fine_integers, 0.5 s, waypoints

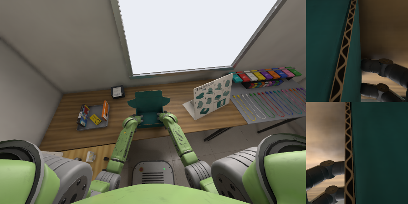R 525 -98 30, 60 8 -80, -7 100 5, 5, tips 19 -11 128, 18 10 127, -18 10 129, -18 -11 128. L 512 125 16, 60 -5 -80, 1 100 -6, 6, tips 18 10 128, 18 -11 129, -18 -11 129, -18 11 129. Base. Camera 104 -2 835, 57 -1 -82, -2 -100 0
52494,-9780,2992,-720,24967,908,519,1859,-1116,12809,1842,1002,12691,-1842,1032,12917,-1842,-1051,12772,51223,12537,1621,-75,25005,-786,580,1844,1031,12850,1842,-1149,12950,-1842,-1073,12932,-1842,1134,12933,0,0,0

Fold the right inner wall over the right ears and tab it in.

52537,-9595,1161,-641,24956,964,0,1860,-767,12644,1842,699,12473,-1842,38,12305,-1842,-351,12448,51067,12563,1531,-69,24918,-767,0,1844,872,12762,1842,-637,12658,-1842,-658,12641,-1842,590,12642,0,14,3
